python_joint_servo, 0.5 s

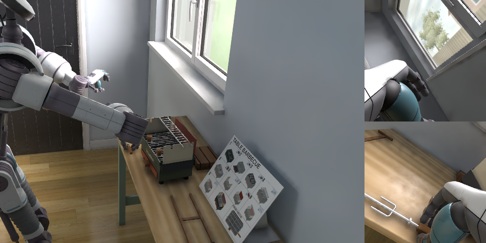R joints 74 13 -104 100 25 -84 105, 557 151 21, 0 1 -100, 100 -9 0, 22, tips 21 37 153, 30 79 155, 6 79 154. L joints 4 84 -33 124 -23 -86 116, 525 605 222, 50 53 -69, -48 -50 -73, 52, tips 21 -22 153, 30 -94 155, 6 -94 155. Torso joints 560. Base. Camera 43 -1601 1053, 38 82 -43, 92 -39 7
right.servo_j([1.287, 0.231, -1.818, 1.752, 0.432, -1.466, 1.839])
right.gripper.move(0.022)
right.move_thumb(0.021, 0.037, 0.153)
right.move_index(0.030, 0.079, 0.155)
right.move_middle(0.006, 0.079, 0.154)
left.servo_j([0.078, 1.466, -0.576, 2.168, -0.401, -1.502, 2.019])
left.gripper.move(0.052)
left.move_thumb(0.021, -0.022, 0.153)
left.move_index(0.030, -0.094, 0.155)
left.move_middle(0.006, -0.094, 0.155)
torso.move(0.560)
base.move(0.000, 0.000, 0.000)

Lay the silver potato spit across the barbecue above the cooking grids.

right.gripper.move(0.010)
right.move_thumb(0.022, 0.040, 0.153)
right.move_index(0.030, 0.073, 0.155)
right.move_middle(0.006, 0.071, 0.154)
left.move_thumb(0.022, -0.021, 0.153)
